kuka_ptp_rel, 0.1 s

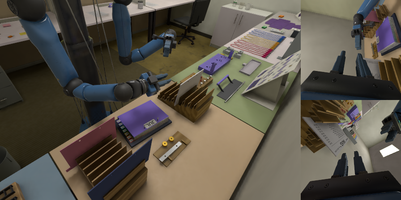R joints -18 10 105 74 -67 -33, 498 131 222, 16 98 -7, -87 17 46, 21. L joints 54 -6 130 101 -106 36, 374 263 271, 58 -82 0, 0 0 -100, 32. Torso joints 675. Base. Camera 869 -364 656, -50 53 -68, 70 72 5

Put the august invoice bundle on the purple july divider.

R: PTP_REL {A1 0.62, A2 2.31, A3 -2.56, A4 0.13, A5 -2.50, A6 -3.88}
